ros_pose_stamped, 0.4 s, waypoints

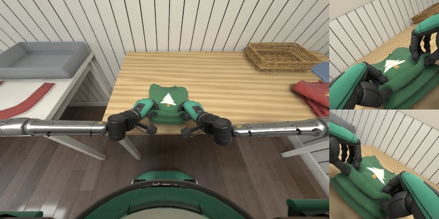R 403 -77 61, 29 28 -91, 91 21 35, 2, tips 14 43 122, 19 60 125, 4 61 126, -12 62 120, -27 56 109. L 413 46 62, 29 -28 -92, -90 25 -36, 1, tips 20 -43 123, 23 -60 126, 4 -58 126, -12 -53 120, -28 -52 109. Base. Head 0 49. Camera 124 0 499, 57 0 -82, 0 -100 0
right_pose: {position: {x: 0.4027, y: -0.0771, z: 0.0612}, orientation: {x: 0.595, y: 0.777, z: 0.204, w: 0.031}}
right_gripper: {position: 0.0023}
right_thumb: {thumb_x: 0.0137, thumb_y: 0.0433, thumb_z: 0.1216}
right_index: {index_x: 0.0192, index_y: 0.0601, index_z: 0.1252}
right_middle: {middle_x: 0.0038, middle_y: 0.0611, middle_z: 0.1257}
right_ring: {ring_x: -0.0117, ring_y: 0.0623, ring_z: 0.1200}
right_little: {little_x: -0.0273, little_y: 0.0557, little_z: 0.1093}
left_pose: {position: {x: 0.4127, y: 0.0464, z: 0.0624}, orientation: {x: -0.578, y: 0.790, z: -0.203, w: 0.033}}
left_gripper: {position: 0.0009}
left_thumb: {thumb_x: 0.0198, thumb_y: -0.0430, thumb_z: 0.1229}
left_index: {index_x: 0.0234, index_y: -0.0600, index_z: 0.1264}
left_middle: {middle_x: 0.0042, middle_y: -0.0579, middle_z: 0.1261}
left_ring: {ring_x: -0.0120, ring_y: -0.0533, ring_z: 0.1198}
left_little: {little_x: -0.0276, little_y: -0.0525, little_z: 0.1094}
base: {forward: 0.0000, left: 0.0000, turn_left: 0.000}
head: {pan: -0.001, tilt: 0.849}

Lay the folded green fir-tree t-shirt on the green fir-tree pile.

right_pose: {position: {x: 0.3987, y: -0.0771, z: 0.0605}, orientation: {x: 0.597, y: 0.777, z: 0.199, w: 0.024}}
right_gripper: {position: 0.0000}
right_thumb: {thumb_x: 0.0194, thumb_y: 0.0679, thumb_z: 0.1083}
right_index: {index_x: 0.0201, index_y: 0.0416, index_z: 0.1179}
right_middle: {middle_x: 0.0046, middle_y: 0.0497, middle_z: 0.1205}
right_ring: {ring_x: -0.0117, ring_y: 0.0621, ring_z: 0.1199}
right_little: {little_x: -0.0273, little_y: 0.0556, little_z: 0.1093}
left_pose: {position: {x: 0.4088, y: 0.0475, z: 0.0615}, orientation: {x: -0.579, y: 0.790, z: -0.198, w: 0.026}}
left_gripper: {position: 0.0000}
left_thumb: {thumb_x: 0.0197, thumb_y: -0.0719, thumb_z: 0.1075}
left_index: {index_x: 0.0196, index_y: -0.0371, index_z: 0.1164}
left_middle: {middle_x: 0.0042, middle_y: -0.0460, middle_z: 0.1209}
left_ring: {ring_x: -0.0120, ring_y: -0.0529, ring_z: 0.1196}
left_little: {little_x: -0.0276, little_y: -0.0524, little_z: 0.1094}
base: {forward: -0.0002, left: 0.0000, turn_left: 0.000}
head: {pan: -0.001, tilt: 0.848}
